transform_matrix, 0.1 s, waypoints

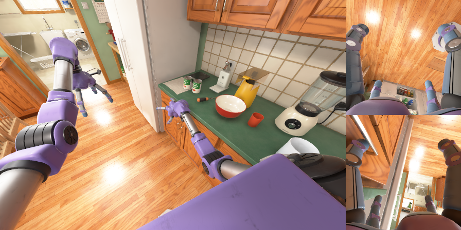R 810 -302 95, 70 5 -71, 27 91 32, 195, tips 0 -110 179, 110 0 179, 0 109 179, -109 0 179. L 779 203 374, -1 7 -100, -17 -98 -7, 195, tips 0 110 179, 110 0 179, 0 -110 179, -110 0 179. Camera 95 -32 791, 66 -28 -70, -39 -92 0
right matrix: -0.659 0.268 0.703 0.810 0.418 0.907 0.047 -0.302 -0.625 0.325 -0.710 0.095; gripper: 0.195; thumb: 0.000 -0.110 0.179; index: 0.110 0.000 0.179; middle: 0.000 0.109 0.179; ring: -0.109 0.000 0.179
left matrix: 0.985 -0.170 -0.008 0.779 -0.169 -0.983 0.073 0.203 -0.020 -0.071 -0.997 0.374; gripper: 0.195; thumb: 0.000 0.110 0.179; index: 0.110 0.000 0.179; middle: 0.000 -0.110 0.179; ring: -0.110 0.000 0.179

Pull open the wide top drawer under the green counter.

right matrix: -0.655 0.269 0.706 0.812 0.419 0.907 0.043 -0.299 -0.628 0.324 -0.707 0.083; index: 0.109 0.000 0.179
left matrix: 0.985 -0.170 -0.008 0.778 -0.169 -0.983 0.072 0.202 -0.020 -0.070 -0.997 0.374
